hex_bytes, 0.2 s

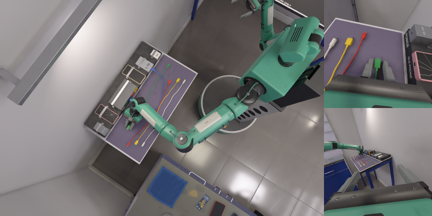R 471 1183 833, -90 7 -43, -43 2 90, 110. L -231 1370 105, -38 69 -62, -85 0 53, 28. Base. Camera 2238, -1 99 16, 100 1 0

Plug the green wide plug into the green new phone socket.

8008008008008008000007F67FA81B800800800BF3800800800
